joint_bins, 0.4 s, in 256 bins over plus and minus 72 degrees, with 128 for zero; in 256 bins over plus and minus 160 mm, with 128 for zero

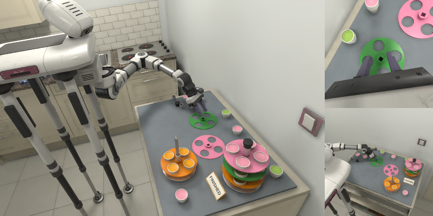R joints -54 94 96 118 98 51 -17, 748 -127 77, 35 -42 -84, -77 -64 0, 44. Torso joints 688. Base. Camera 372 -1018 808, 12 81 -58, 97 -23 -11

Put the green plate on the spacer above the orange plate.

128 125 132 127 131 126 129 102 128 128 128 128
